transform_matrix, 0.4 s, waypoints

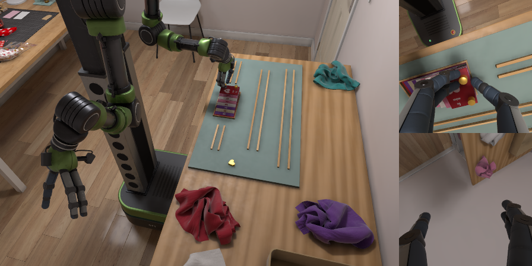R 119 -688 355, 16 -74 -65, 90 -16 41, 126, tips 0 -75 146, 12 74 147, -12 74 147. L 364 207 72, 0 -1 -100, 39 92 -1, 19, tips 0 18 145, 12 -18 147, -12 -17 146. Base. Camera 547 -933 985, -19 64 -74, 97 24 -4
right matrix: 0.409 0.898 0.161 0.119 0.652 -0.165 -0.740 -0.688 -0.638 0.408 -0.653 0.355; gripper: 0.126; thumb: 0.000 -0.075 0.146; index: 0.012 0.074 0.147; middle: -0.012 0.074 0.147
left matrix: -0.919 0.394 0.002 0.364 0.394 0.919 -0.009 0.207 -0.005 -0.007 -1.000 0.072; gripper: 0.019; thumb: 0.000 0.018 0.145; index: 0.012 -0.018 0.147; middle: -0.012 -0.017 0.146
base: 0.000 0.000 0.000

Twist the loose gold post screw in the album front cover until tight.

left matrix: -0.986 -0.168 0.000 0.364 -0.168 0.986 0.002 0.208 0.000 0.002 -1.000 0.073; gripper: 0.010; thumb: 0.000 0.014 0.145; index: 0.012 -0.012 0.146; middle: -0.012 -0.013 0.146
